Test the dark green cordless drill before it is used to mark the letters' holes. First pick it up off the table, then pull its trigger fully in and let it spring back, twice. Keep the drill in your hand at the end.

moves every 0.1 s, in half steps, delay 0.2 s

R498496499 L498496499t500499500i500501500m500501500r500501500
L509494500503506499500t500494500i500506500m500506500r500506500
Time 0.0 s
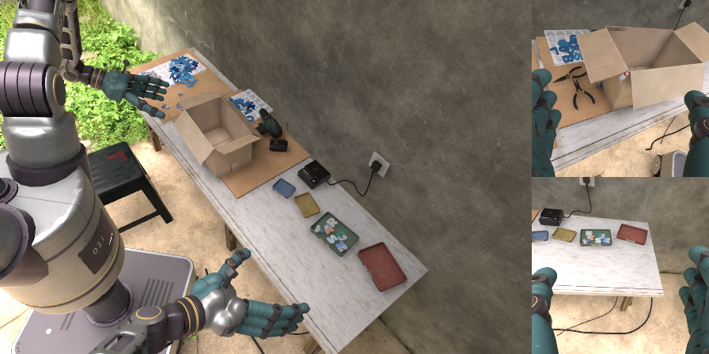C552 R511741340573549547559488420202t500381732i537616735m500616735r463616735e409622227 L397766549589546504518474405202t500620732i537383734m500383734r463383734e348618539

L525488504507514499500t500488500i500512500m500512500r500512500
L543482509513522500500t500489500i500512500m500512500r500512500
L556476514517528502500t500491500i500511500m500511500r500511500
R497498496 L563474513519534503500t500493500i500511500m500511500r500511500
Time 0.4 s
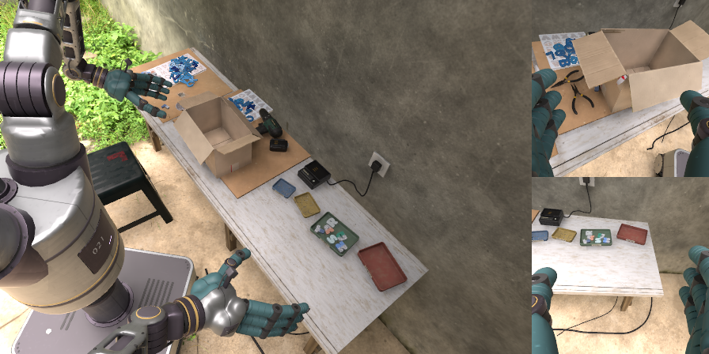C552 R511741340573549547559488420202t500381732i537616735m500616735r463616735e410622227 L401764550589546500512476404189t500610732i537393735m500393735r463393735e349617539

L566472512520534501500t500494500i500511500m500511500r500511500
R496498498 L566474512520534501500t500494500i500511500m500511500r500511500
L563476513520534501500t500493500i500511500m500511500r500511500
L565476514520534501500t500492500i500511500m500511500r500511500
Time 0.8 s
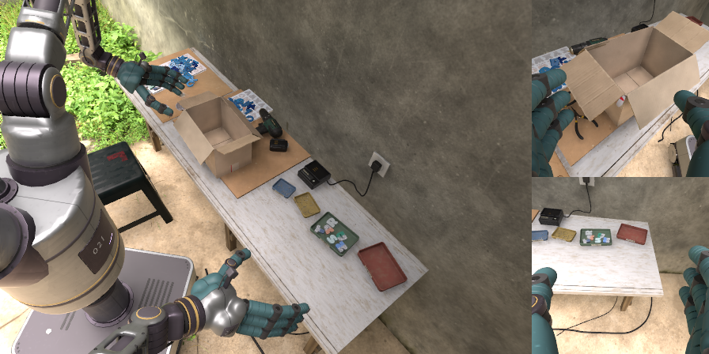C552 R511741340573549547559488420202t500381732i537616735m500616735r463616735e409622227 L415760552586548483486491401164t500601733i537409735m500409735r463409735e361612538

L563476513521534499500t500491499i500511500m500511500r500511500
L562476510521534499500t500491499i500512500m500512500r500512500
L561478509521534502500t500490499i500512500m500512500r500512500
L562478510521534502500t500490500i500512500m500512500r500512500
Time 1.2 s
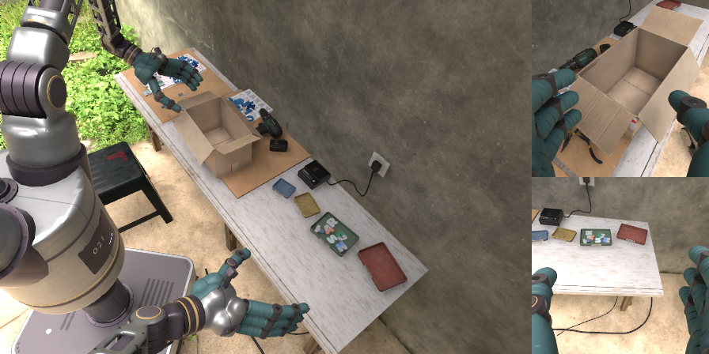C552 R511741340573549547559488420202t500381732i537616735m500616735r463616735e409622227 L427756555581551471464503407143t500592732i537421735m500421735r463421735e369610537

L562480510521534502500t500489500i500512500m500512500r500512500
L561482509520534501500t500489500i500512500m500512500r500512500
L559482508521532499500t500488500i500512500m500512500r500512500
L559484508521532499500t500489500i500512500m500512500r500512500
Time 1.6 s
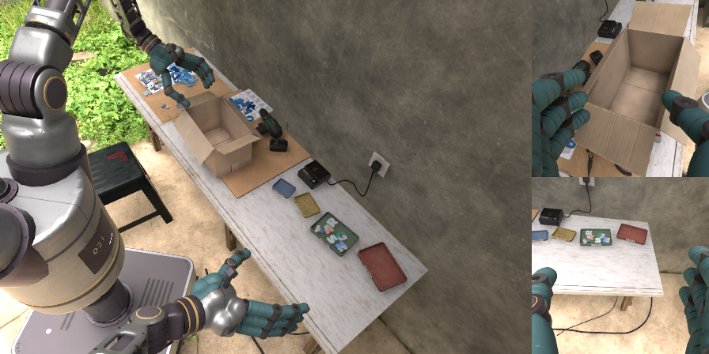C552 R511741340573549547559488420202t500381732i537616735m500616735r463616735e409622227 L439753557571558459442515420116t500580732i537436735m500436735r463436735e379607535

L558484506521534499500t500489500i500512500m500512500r500512500
L558486506520534501500t500488500i500505500m500505500r500505500
L558490506521534502500t500488500i500505500m500505500r500505500
L558492506521532502500t500488500i500504500m500504500r500504500
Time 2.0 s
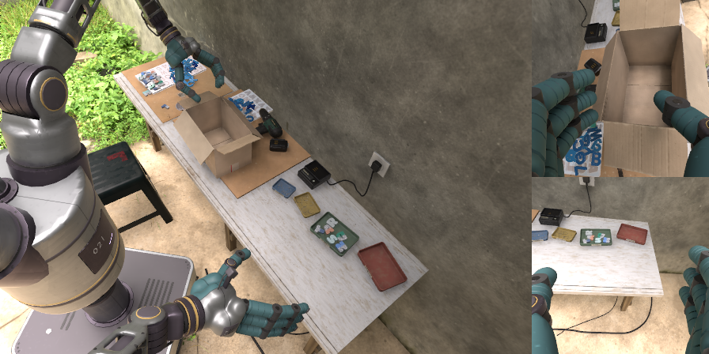C552 R511741340573549547559488420202t500381732i537616735m500616735r463616735e409622227 L452751558558565450422525443086t500566732i537451735m500451735r463451735e391607533

L557492503521534499500t500488500
L555492504521534499500t500499500i500501500m500501500r500501500
L555494504522534500500t500492498i500505499m500505499r500505499
L555496502522532500500t500497500i500501500m500501500r500501500
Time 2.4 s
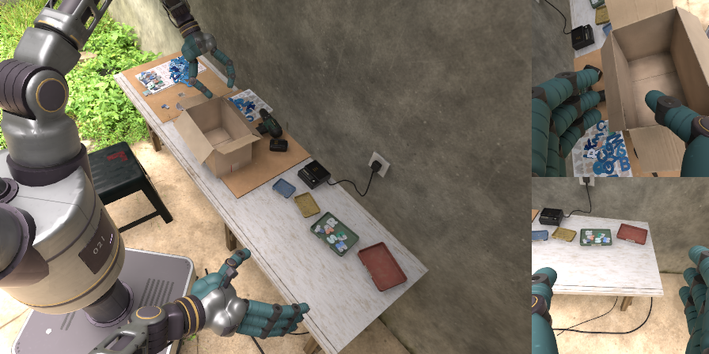C552 R511741340573549547559488420202t500381732i537616735m500616735r463616735e409622227 L462750559546571447412530465071t500554732i537455735m500455735r463455735e399608531

L554498501522532500500t500495500
L554502501521534502500t500497500i500501500m500501500r500501500
L553504503521534502500t500487497i500506498m500506498r500506498
L552506500521534499500t500498500i500499500m500499500r500499500
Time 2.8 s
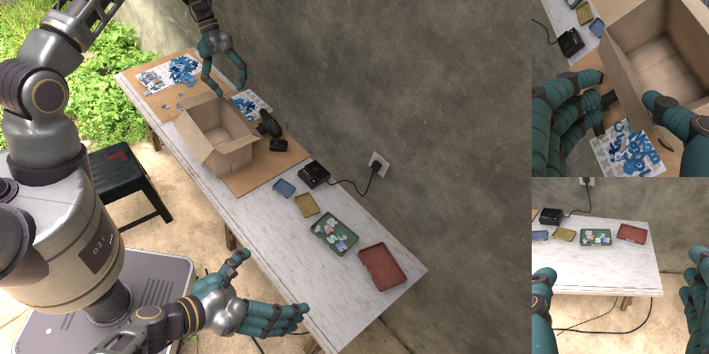C552 R511741340573549547559488420202t500381732i537616735m500616735r463616735e409622227 L473751561532579448406533492065t500550732i537456735m500456735r463456735e408609527

L550506499521534499500t500501501
L551510497522534500500
L553510498522532500500
L550514499522532500500i500499500m500499500r500499500
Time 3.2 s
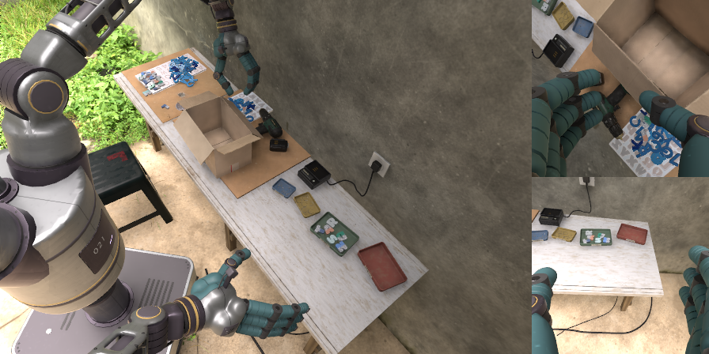C552 R511741340573549547559488420202t500381732i537616735m500616735r463616735e409622227 L484753561519586453407531520061t500546731i537456734m500456734r463456734e419613524

R498496499 L548516498522534500500t500501500
L549518496522534500500
L547522496523534499500
L547524497522534498500e553520464
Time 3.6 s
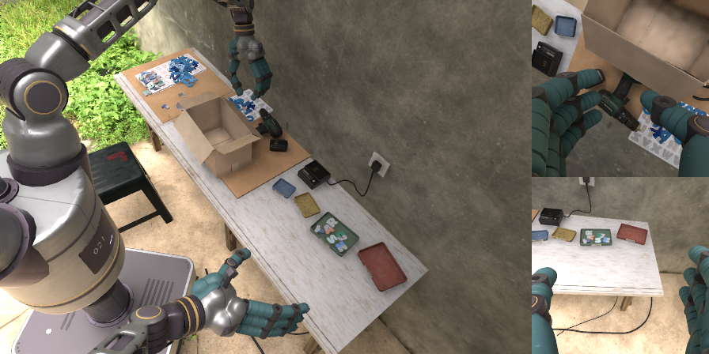C552 R511741340573549547559488420202t500381732i537616735m500616735r463616735e409622227 L494757562508592463415526546063t500547732i537455735m500455735r463455735e429617518

L547526497522534498500e551520463
L543526495521532499500e545520465
L539524495521528499500e537516472
L530520495516524499500e531516476
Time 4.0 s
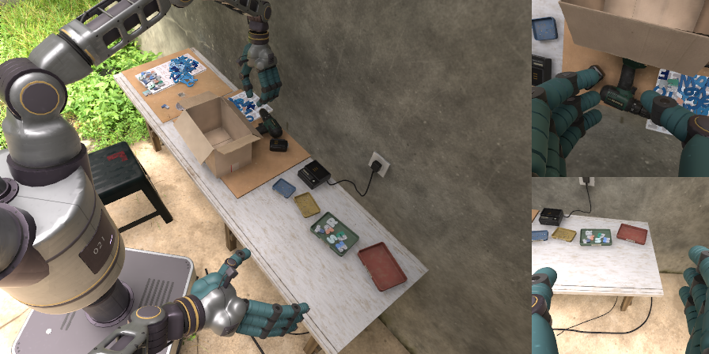C552 R511741340573549547559488420202t500381732i537616735m500616735r463616735e409621227 L504763562501597475430518569064t500548732i537455735m500455735r463455735e438621512

L522514496514518498500
L510508498509510500500
L504502497
L498498499501500498500
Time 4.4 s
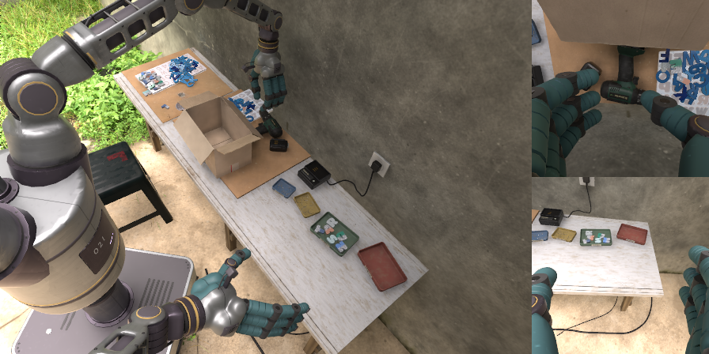C552 R511741340573549547559488420202t500381732i537616735m500616735r463616735e409621227 L510768562497599485442510581064t500548732i537455735m500455735r463455735e445624507

hold
hold
hold
hold
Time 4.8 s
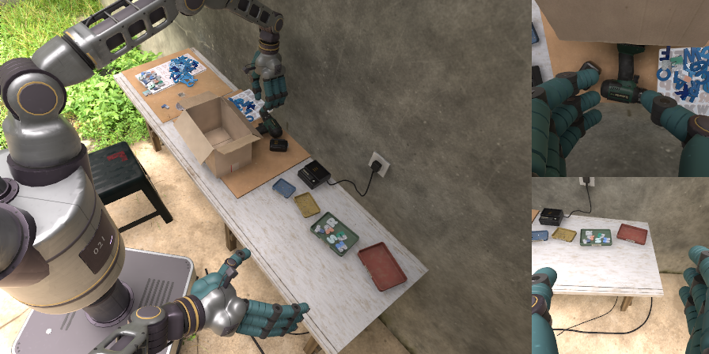C552 R511741340573549547559488420202t500381732i537616735m500616735r463616735e409622227 L511768562497599486442510581064t500548732i537455735m500455735r463455735e445623506

hold
L494492499
hold
hold
hold
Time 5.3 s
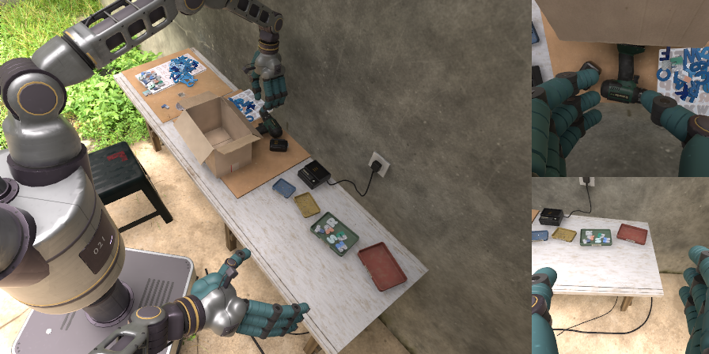C552 R511741340573549547559488420202t500381732i537616735m500616735r463616735e409622227 L510768562497599486442510581064t500548732i537455735m500455735r463455735e445623507

hold
R497504496e502512501 L496502498e503516499
R497520496e502526501 L496518498e503530499
R496538498e504546500 L497536496e503548499
R498548499e505558498 L499548497e504558500
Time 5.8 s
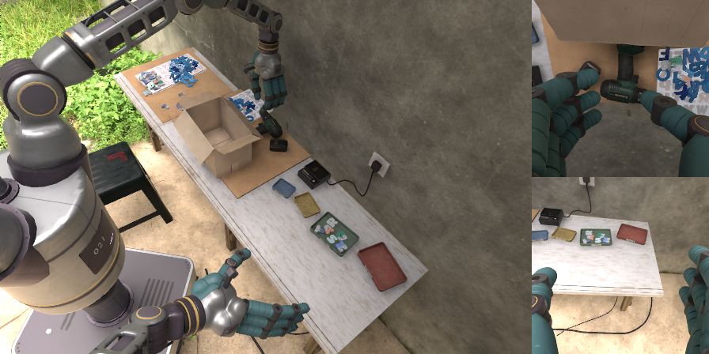C552 R511742340573549547559488420202t500381732i537616735m500616735r463616735e409622227 L510769562497599486442510581064t500548732i537455735m500455735r463455735e445623507

R498548499e505558498 L498548499e504558500
R498542499e504550500 L496542498e504552500
R498536499e504544502 L496534498e503546499
R498534499e503538504 L498530499e501544498
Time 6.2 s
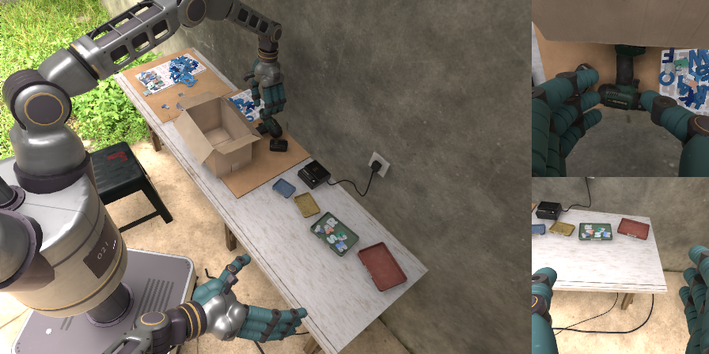C552 R511752340573549547559488420202t500381732i537616735m500616735r463616735e409632227 L510779562497599486442510581064t500548732i537455735m500455735r463455735e445632507

R496524498e502528505 L498520499e501538498
hold
hold
hold
